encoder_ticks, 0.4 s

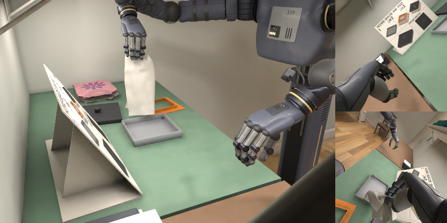R joints 83 45 -68 77 109 -81 -49, 589 -206 256, 0 0 -100, 16 99 0, 0, tips 16 30 124, 21 44 123, 4 43 124, -13 47 121, -28 49 109. L joints 55 71 -62 104 65 -41 17, 576 328 132, 16 -6 -99, -93 34 -17, 35, tips 15 -22 124, 21 -72 126, 4 -72 125, -13 -73 122, -28 -74 109. Torso joints 672. Camera 1016 710 483, -46 -79 -40, -86 51 -2
2994,2556,1275,2921,3292,1124,1487,0,16,30,124,21,44,123,4,43,124,-13,47,121,-28,49,109,2670,2854,1337,3234,2792,1581,2242,35,15,-22,124,21,-72,126,4,-72,125,-13,-73,122,-28,-74,109,672

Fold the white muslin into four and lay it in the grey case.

2951,2550,1269,2949,3268,1170,1496,0,17,45,119,19,36,120,5,41,122,-13,47,121,-28,49,109,2669,2854,1337,3233,2792,1582,2241,35,15,-22,124,21,-72,125,4,-72,125,-13,-73,122,-28,-75,109,672
